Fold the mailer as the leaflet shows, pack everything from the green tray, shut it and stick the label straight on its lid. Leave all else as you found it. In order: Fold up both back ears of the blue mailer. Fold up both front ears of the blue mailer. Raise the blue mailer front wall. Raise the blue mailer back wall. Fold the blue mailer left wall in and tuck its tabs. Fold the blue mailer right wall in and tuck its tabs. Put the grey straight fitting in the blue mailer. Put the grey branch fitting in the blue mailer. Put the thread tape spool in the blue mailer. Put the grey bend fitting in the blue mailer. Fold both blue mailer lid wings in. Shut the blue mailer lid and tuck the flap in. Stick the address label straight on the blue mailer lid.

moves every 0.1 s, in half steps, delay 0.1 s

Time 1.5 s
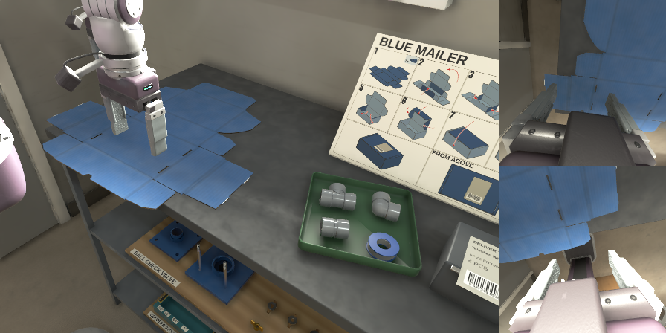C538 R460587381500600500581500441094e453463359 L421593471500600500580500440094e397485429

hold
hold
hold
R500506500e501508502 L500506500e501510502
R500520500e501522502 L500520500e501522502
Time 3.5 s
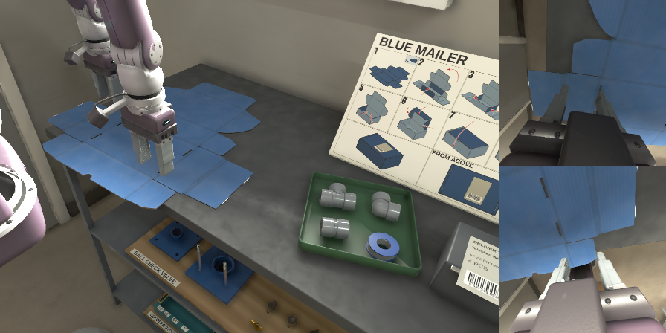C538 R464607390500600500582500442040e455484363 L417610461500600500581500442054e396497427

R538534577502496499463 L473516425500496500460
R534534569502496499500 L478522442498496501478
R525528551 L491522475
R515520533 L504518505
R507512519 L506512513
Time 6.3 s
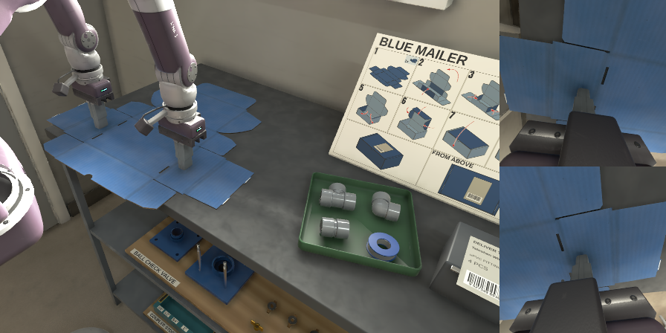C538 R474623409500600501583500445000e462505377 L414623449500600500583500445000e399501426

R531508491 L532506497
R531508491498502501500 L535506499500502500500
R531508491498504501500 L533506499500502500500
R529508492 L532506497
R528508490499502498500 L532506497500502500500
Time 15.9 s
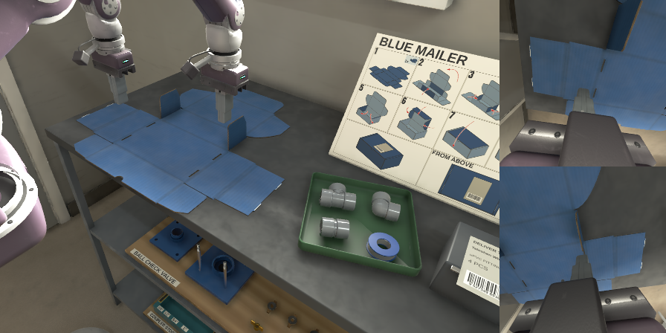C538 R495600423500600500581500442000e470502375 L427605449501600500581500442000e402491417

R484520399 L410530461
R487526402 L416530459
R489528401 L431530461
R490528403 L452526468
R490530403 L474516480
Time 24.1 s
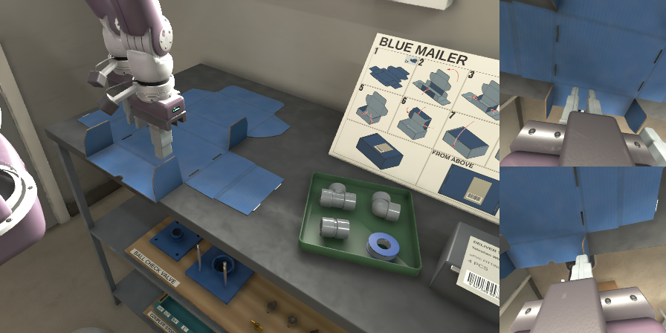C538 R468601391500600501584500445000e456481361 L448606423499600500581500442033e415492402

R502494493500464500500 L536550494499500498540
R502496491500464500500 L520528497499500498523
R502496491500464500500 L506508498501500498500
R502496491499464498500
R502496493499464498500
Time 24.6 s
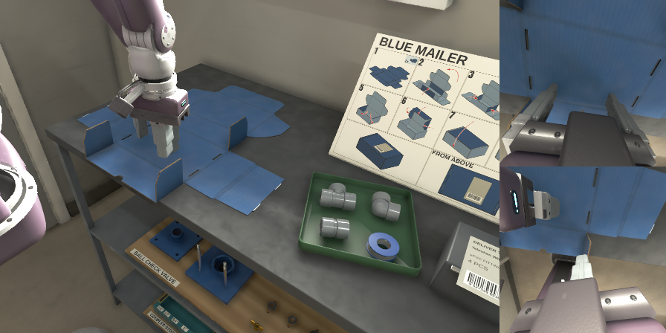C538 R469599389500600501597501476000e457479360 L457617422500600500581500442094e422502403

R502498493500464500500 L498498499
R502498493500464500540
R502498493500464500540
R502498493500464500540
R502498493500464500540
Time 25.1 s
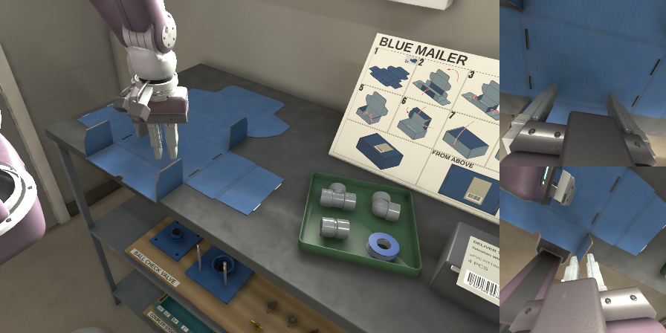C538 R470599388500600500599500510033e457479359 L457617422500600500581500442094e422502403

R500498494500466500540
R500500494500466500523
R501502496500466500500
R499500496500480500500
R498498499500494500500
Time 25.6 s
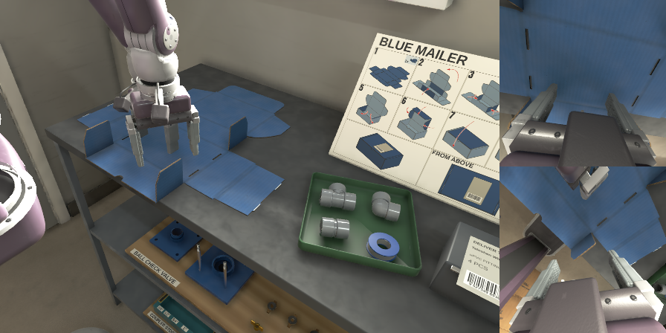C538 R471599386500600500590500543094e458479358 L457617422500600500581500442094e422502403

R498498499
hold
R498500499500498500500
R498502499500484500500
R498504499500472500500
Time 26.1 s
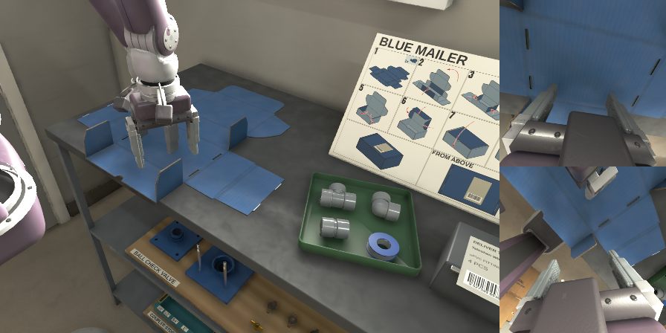C538 R470599386500600500588500547094e458479358 L457617422500600500581500442094e422502403

R498508499500466500500
R496508499500464500500
R496510501500464500500
R494514502500464500500
R494530502500472500500
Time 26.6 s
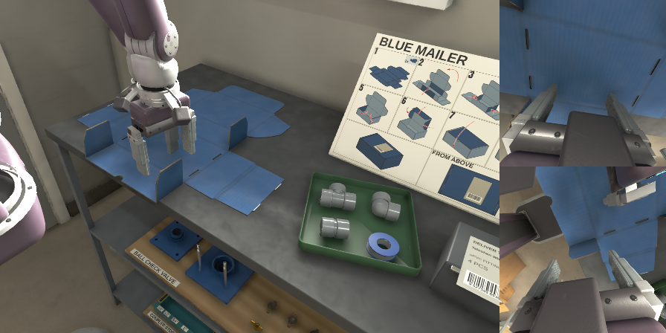C538 R470602386500600500568500573094e459481360 L457617422500600500581500442094e422502403

R496548501502482499500
R498558499502490499500
R498556499
R498538499
R498522499
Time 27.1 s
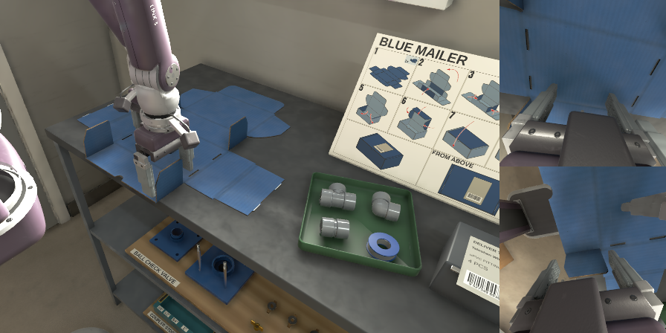C538 R470616387500600500558500581094e461491367 L457617422500600500581500442094e422502403

hold
hold
hold
hold
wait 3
L500510500501502502500
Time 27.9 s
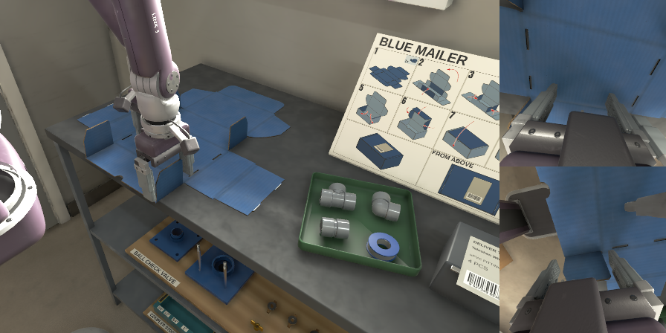C538 R469618387500600500559500581094e462493368 L457617422500600500581500442094e422502403

L501522502
L501524502
L498518501
L498512501502500499500
L498510499
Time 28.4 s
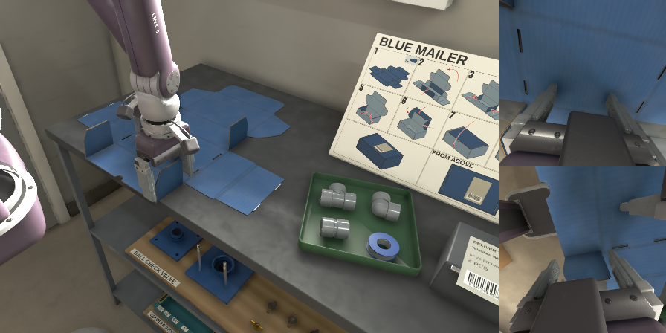C538 R470618387500600500559500581094e462493368 L457621423499600500581501441094e423506404

L499510498
R500498500 L499512498
R506496507 L498516499
R513494511500502500500 L498520499
R514488513
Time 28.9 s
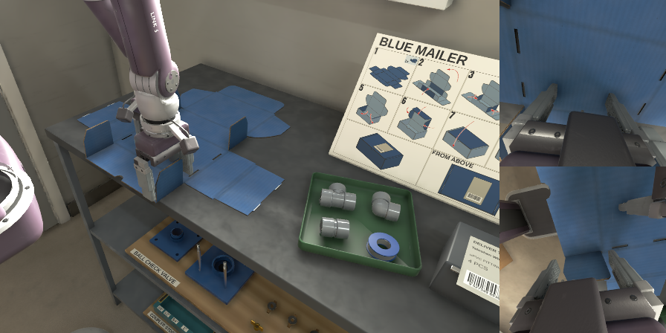C538 R470617387500600500559500581094e462493368 L457623423500600500581500441093e424507404

R512478513
R516466520
R520456528
R526456534
R532460541
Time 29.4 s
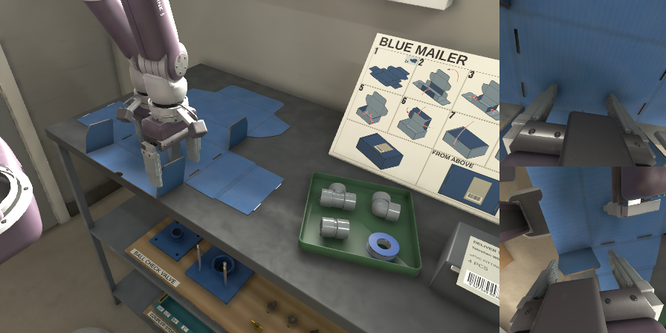C538 R473610391500600500559501580094e462489366 L457623423500600501581500441094e424508404

R536468546
R539480551
R540492555503500497500
R542502555
R542512553
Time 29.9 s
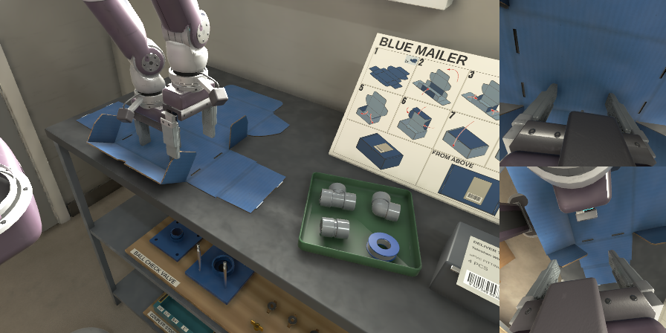C538 R481601402498600498559503581094e464488366 L457623423500600501581500441093e424508404

R539522549
R536530546
R532534541
R522532527
R510528512
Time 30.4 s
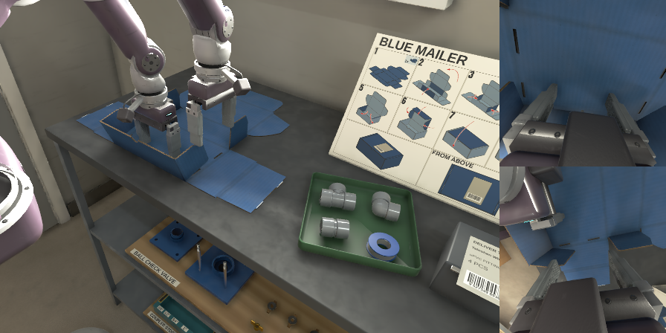C538 R491603414498600498559503580094e469497372 L457623423500600501581500441093e424508404

R502526501
R499526496
hold
hold
L495482497
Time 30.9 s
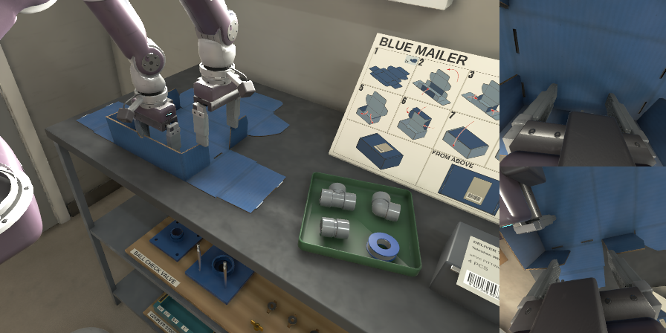C538 R492605417499600499559501580092e470500373 L457623423500600501581500441093e424508404

L493444496
R496524493 L497414497
L494410493
L490414488
L484426480
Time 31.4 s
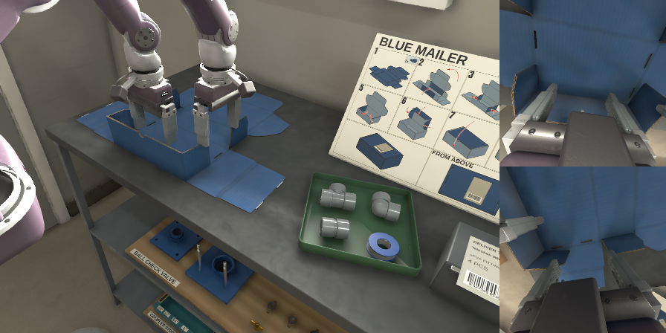C538 R493605417499600500559501580092e470499373 L456608422500600501581501441094e419496401

L473462462
L466500451
L478516467
L492518488
L499516498
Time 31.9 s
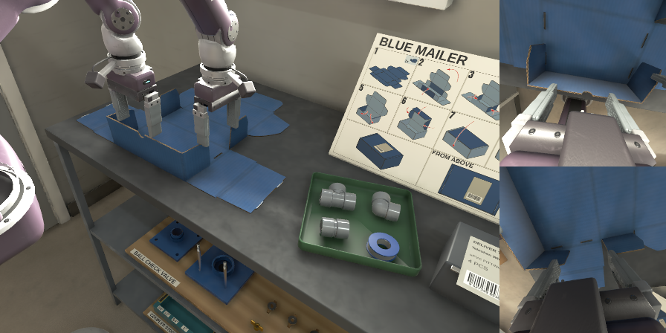C538 R493605417499600500559501580092e470499373 L450600414499600501581501441094e414486395

L500512500
L499510498
L499512498
L499516498
R495520491 L499520498
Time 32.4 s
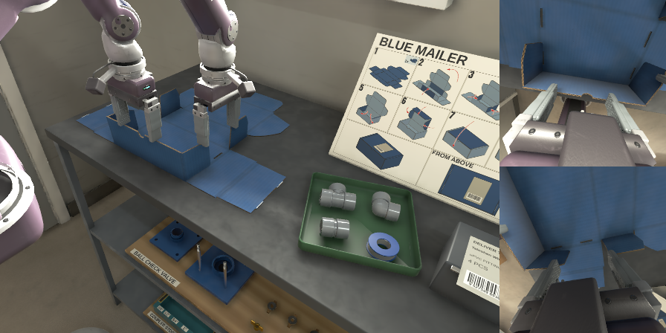C538 R493605417500600500559500581092e470499373 L450603413500600500581500441093e415488396

R495502491
R499482496
R516472527505500496500 L501520502
R539470566512498492500
R550484584514498490500
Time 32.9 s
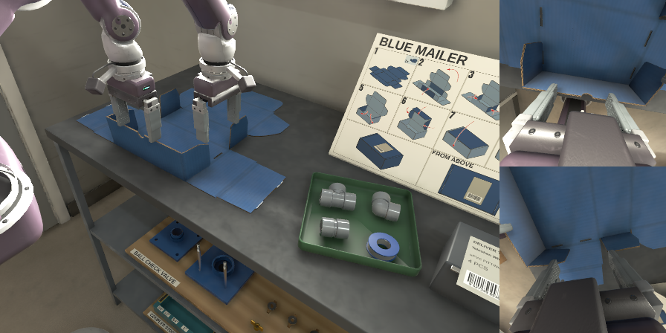C538 R494601419501600501559499581094e469498372 L450603413500600500581500441093e415488396

R552506583513498488500
R537546558509498493500
R519580530502498499500
R507582510499500502500
R502566501499500502500
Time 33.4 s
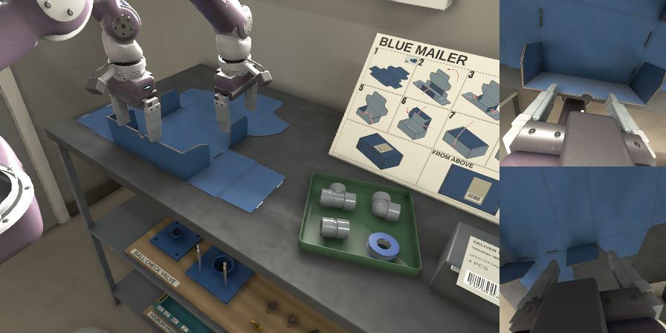C538 R504608435506599509557489581094e473514379 L450603413500600500581500441093e415488396

R502542499
R500522500500500500500
R500510500
hold
hold
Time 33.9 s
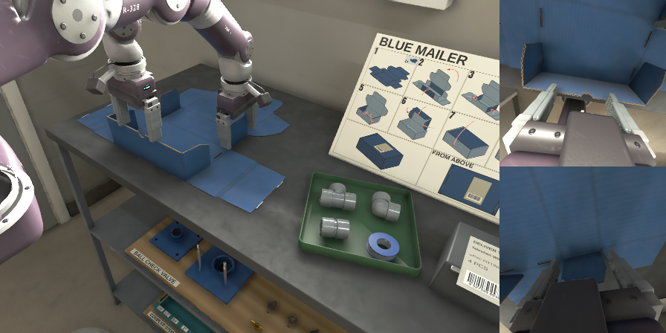C538 R504618436505600507557491581094e474523380 L450603414500600500581500441093e415488396

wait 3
R502502499
hold
R502500499
hold
hold
R496496495
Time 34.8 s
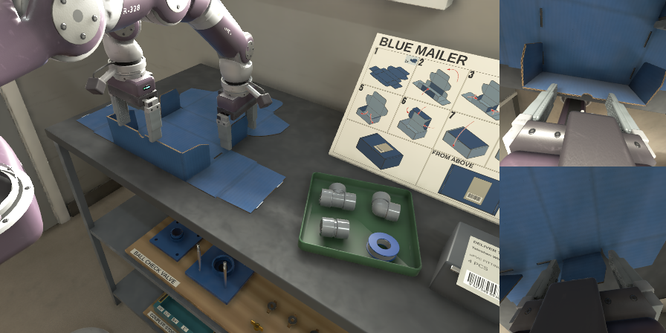C538 R504619436505600508557491581094e474523380 L450603414500600500581500441093e415488396

R493490490
R490484486498500501500
R489478484
R486466479497500503500
R482454472493500506500
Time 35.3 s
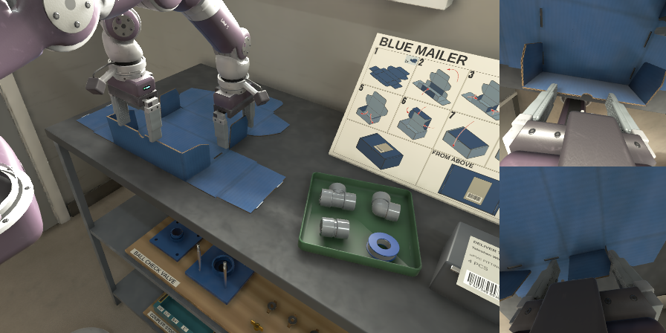C538 R502615433505600507557491581094e473518379 L450603414500600500581500441093e415488396

R477456463491500507500
R474460458491500505500
R468474451490500507500
R465482448
R467492449
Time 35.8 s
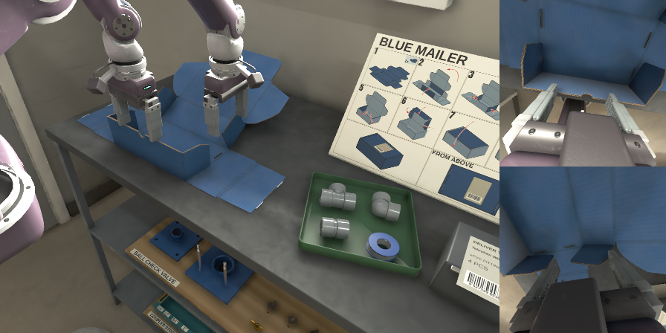C538 R497603425502600503557496582094e471503375 L450603414500600500581500441093e416488396

R471500454493500504489
R475510463
R479518469495500504474
R481526470
R485526477497500503478
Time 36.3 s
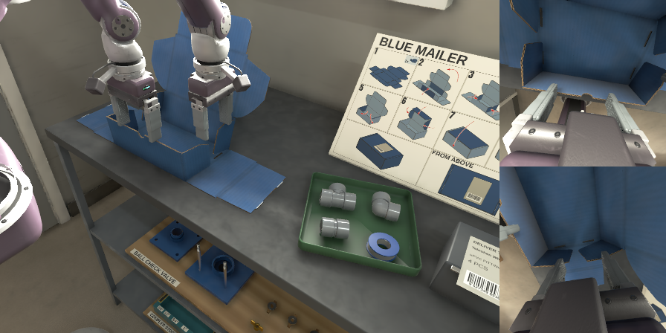C538 R490602415501600502557498582058e468496371 L450603413500600500581500441093e416488396

R489526484
R496518495
R496524495
R496530495
R498532494
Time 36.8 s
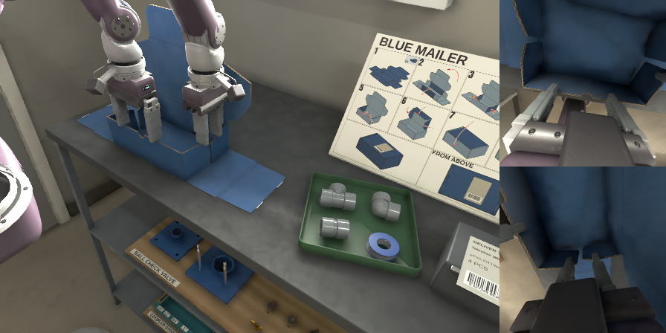C538 R488605412501600502557498582035e467496371 L450603413500600500581500441093e416488396

L500516500
L500498500
L495476504499500502460
L480458526501500502460
R496530495 L460458551500500500460
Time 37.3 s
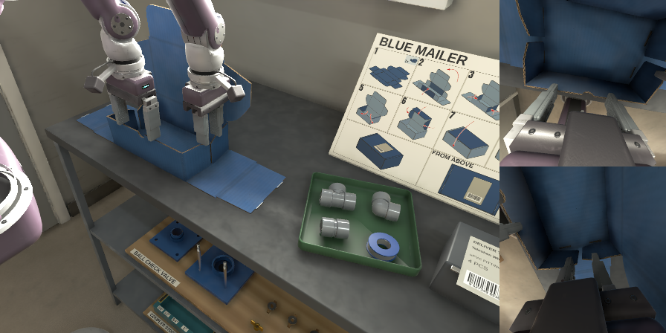C538 R488605413501600502557498582034e467496371 L449601413500600500581500441077e414487396

L445476569500500500460
L438492582500500500460
L436500584501498502486
L436500584501498502500
L436502584
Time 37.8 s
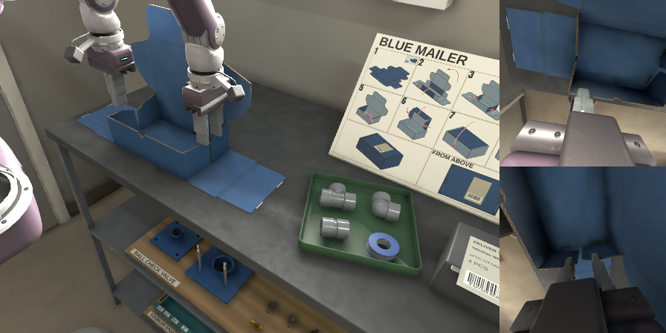C538 R488605413502600502557498582035e467496371 L435595431500600500581500441000e403482405

L436506582
L436516582
L437526580
L439536577500498500500
L437544573
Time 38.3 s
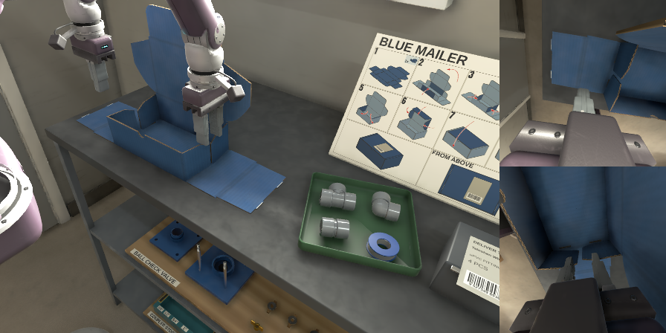C538 R488605413502600502557498582035e467496371 L417598453500600500581500441000e394486418

L437548572
L442550568
L459550547
L476546525
L489532513
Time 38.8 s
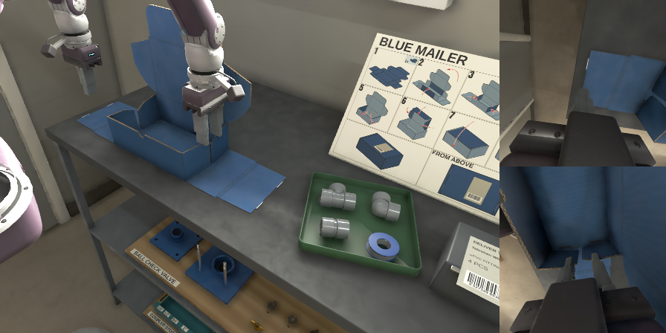C538 R488605413502600502557498582034e467495371 L401610470500600499582499442000e386499431

L496518507
L501508502
L502504499
hold
hold
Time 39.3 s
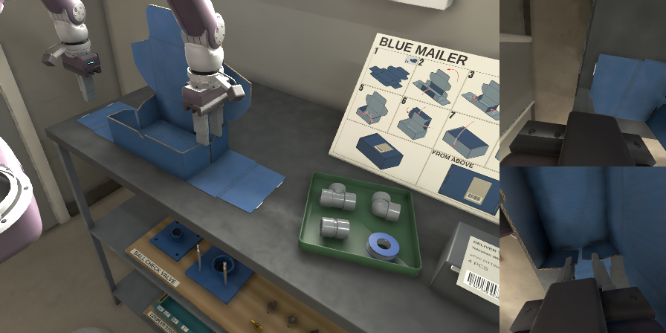C538 R488605413502600502557498582034e467496371 L400615472500600500582500442000e385502434

hold
hold
L505502503
hold
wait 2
L504520501
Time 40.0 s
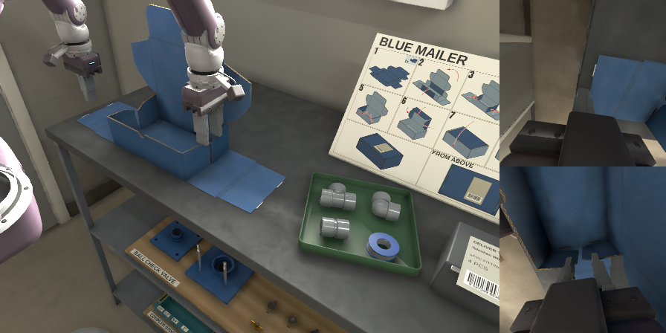C538 R488605413502600502557498582034e467496371 L400615472500600500582500442000e385503434

L508538500
L506536500
L504524501
L502516501
L502512501
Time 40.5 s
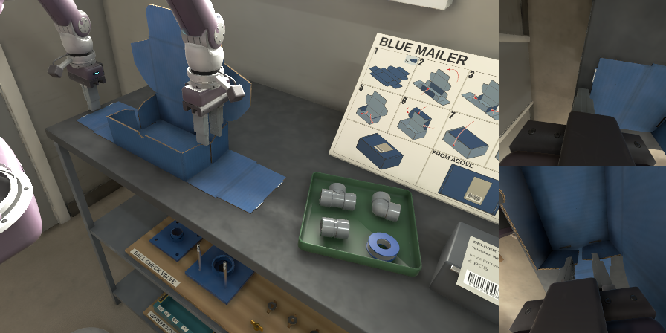C538 R488605413502600502557498582034e467495371 L401623472500600500582500442000e386508436

L507506496
L512506492
L516504489
L516502489
L512498492
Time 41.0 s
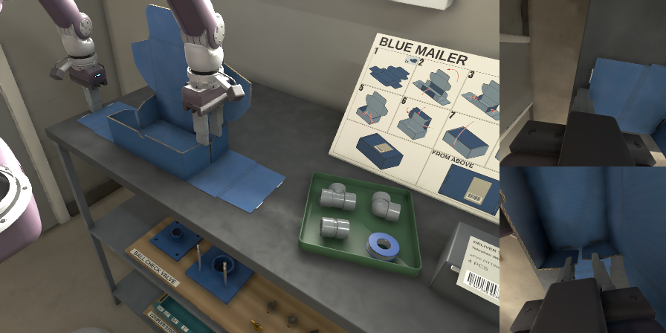C538 R488605413502600502558498582035e467496371 L402623471500600501582501442000e388509435

L512492492497500497500
L513478494497500488500
L515466494494500479500
L521460492492500471500
L525458493491498467500
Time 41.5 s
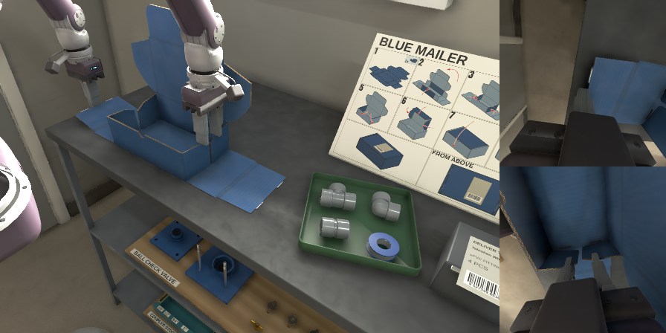C538 R488605413502600501558498581034e467496371 L403618471509600498581491442000e385505435

L530458489490496465500
L536462486492496465500
L543478482493496469500
L547494476495496476500
L552508469496498485500
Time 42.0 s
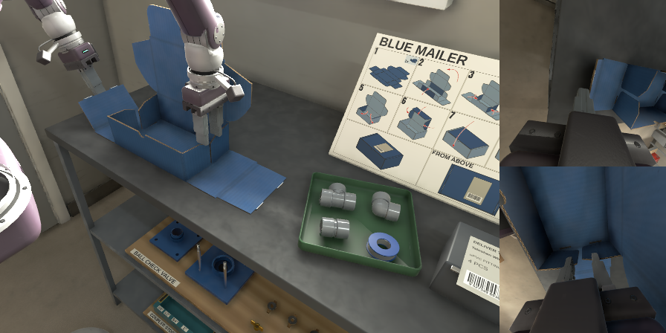C538 R488605413502600502558498581034e467496371 L411609467538592492576464446000e378500433

L551520467
L537536475
L520550484499500502500
L514560492500502508500
L508540498503502512500
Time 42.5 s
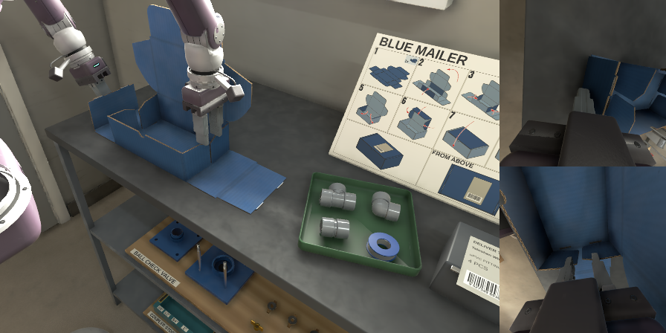C538 R488605413502600502558498582034e467496371 L419617461540591491575461447000e383505433

L505518496
L507502496499500498500
L510486493496498485500
L513470494494496477500
L513468494493496475500
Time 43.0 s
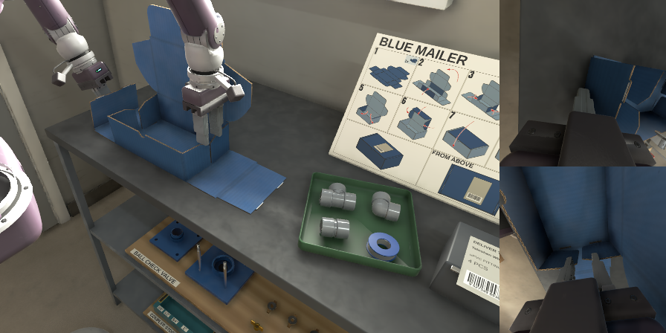C538 R488605413502600501558498582034e467496371 L420618461543590491574459447000e384507433

L513474494494496477500
Re504520507 L513478494495496481500e485496506
L513480494495496481530
L513482494491494475500
L511486495489492470540
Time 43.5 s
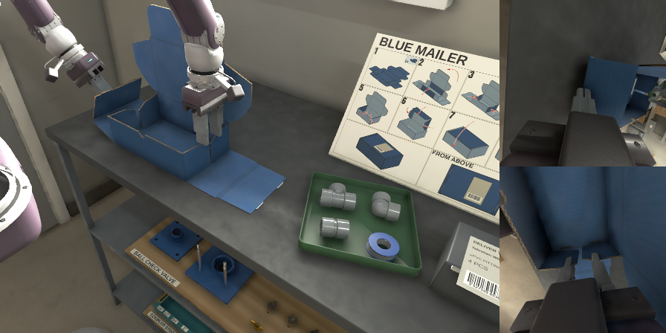C538 R488605413502600502558498582034e467496371 L422611459561579489566442453018e379505434

L512492497492494477533
L515496494494498487520
L527488486
L539482477500500500493
L548480470502500506500
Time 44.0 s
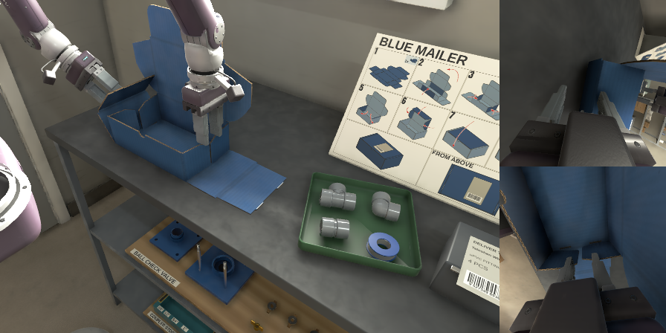C538 R488605413502600502558498582034e467496371 L426607457572568487558430458054e376507434

L551484467504502513503
L551490467508506523500
L550494470511508532500
L552496471512508536500
L554500468512506536500
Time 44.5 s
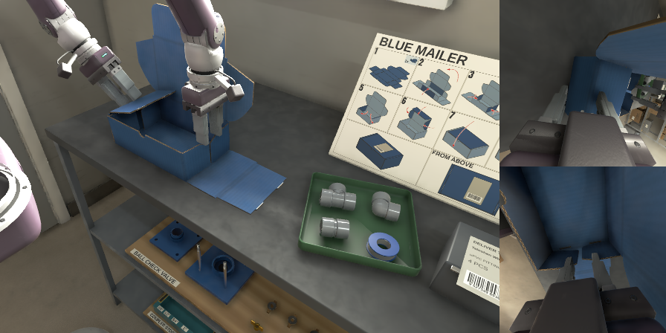C538 R488605413502600502558497582035e467496371 L438603448558581490568445452057e387498426

L538504481514504536500
L517506495517502533497
L507508502517502531500
L504512505516502529496
R498528492 L502518508519500522500
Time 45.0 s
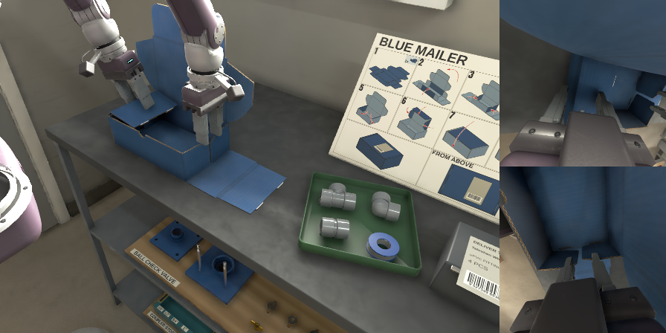C538 R488605413502600502558497582035e467496371 L444604445530595500579475444050e401491417

R498524492 L503520510520498513493
R498520492 L501526510522498506500
R498516492 L499532511525498501493
R498512494497502503497 L499536511526498497500
R498506494 L496538509526498497497
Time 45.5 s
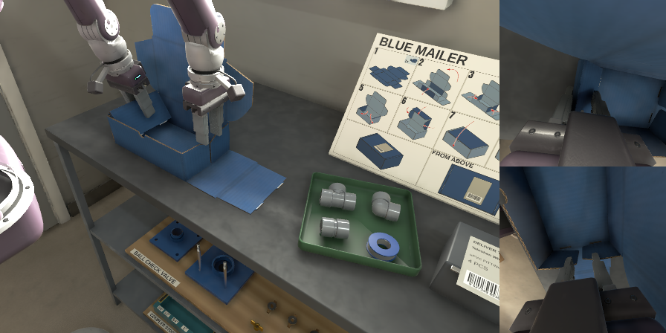C538 R488605413501600501557498582036e467495370 L444611447523595520581493442037e408493415

R498490494 L494530508522500496500
R498472492 L495522504516500498500
R509460487498510501500 L491514505510500499500
R521460480498522501500 L485512506504500501490
R529472477500530500500e507488490 L487510506501500502466e490512503
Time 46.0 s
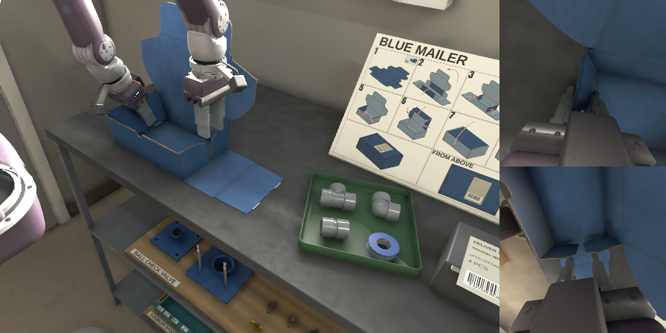C538 R490598410500600500562500578032e467492368 L443617449525590534581499442029e412499414

R531486477500534500500e517488487 L491506505
R530492475500536500500 L492502502
R530496475500536500468 L491502505
R528502475498534501500 L492502502
R529502477500534500500
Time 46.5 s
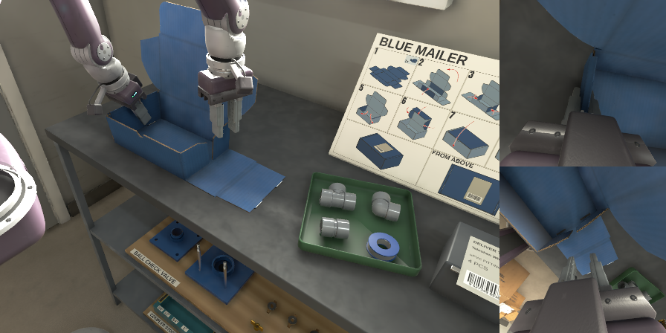C538 R498595404500600500584500554012e471488363 L442618451525591534581500442013e410500415

R529508477499536498500 L497508497
R527512476499536498500 L499512496500498500508
R527516478500536500500 L499520496
R530518479500536500500 L499526496
R530518479500536500500 L501530496
